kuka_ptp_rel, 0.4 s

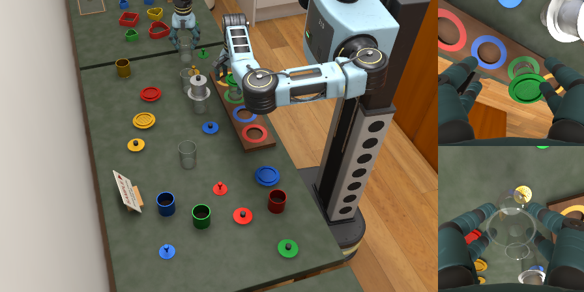R joints 95 67 -104 99 -90 80 43, 478 -346 136, 1 -1 -100, -98 19 -1, 38, tips 19 -26 131, 19 28 131, -19 28 131, -19 -27 131. L joints 82 3 -89 97 -98 91 40, 353 -87 148, 0 -1 -100, 58 -81 1, 79, tips 19 48 131, 19 -48 131, -19 -48 131, -19 48 131. Torso joints 715. Base. Camera 610 1059 1128, -12 -66 -74, -98 18 0

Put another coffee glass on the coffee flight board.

R: PTP_REL {A1 -0.20, A2 5.10, A3 0.38, A4 13.26, A5 -2.49, A6 0.37, A7 7.47}
R: GRIP(22.7)
L: PTP_REL {A1 0.07, A2 12.97, A3 0.73, A4 2.17, A5 0.55, A6 -0.53, A7 -4.86}
L: GRIP(79.9)
